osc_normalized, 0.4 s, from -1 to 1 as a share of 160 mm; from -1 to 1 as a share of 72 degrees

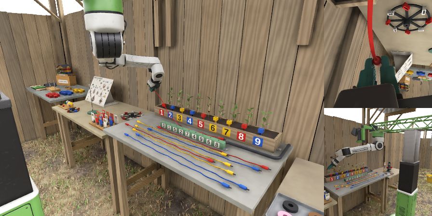R 890 358 225, 35 65 -68, -93 17 -32, 12. Base. Camera -93 -712 538, 68 67 -30, 70 -72 -2

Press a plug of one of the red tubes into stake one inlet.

[-0.022, -0.104, -0.016, -0.280, -0.272, 0.223, 0.99, 0.000, 0.000, 0.000]
